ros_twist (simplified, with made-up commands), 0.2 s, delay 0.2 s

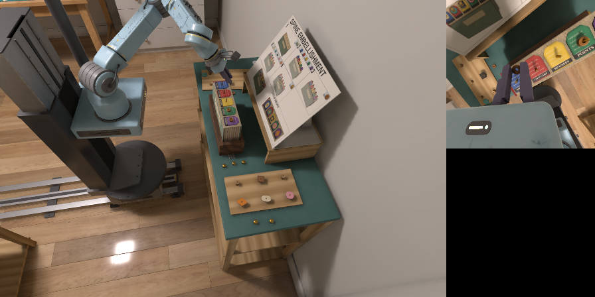R 574 -80 1016, 55 -18 -82, -31 -95 0, 15. Base. Camera 459 -832 1670, 8 55 -83, 99 -9 4

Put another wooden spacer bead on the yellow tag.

twist: {linear: {x: -0.048, y: -0.119, z: -0.013}, angular: {x: 0.03, y: 0.02, z: 0.18}}
gripper: {position: 0.009}
cmd_vel: {linear: {x: 0.000, y: 0.000}, angular: {z: 0.00}}
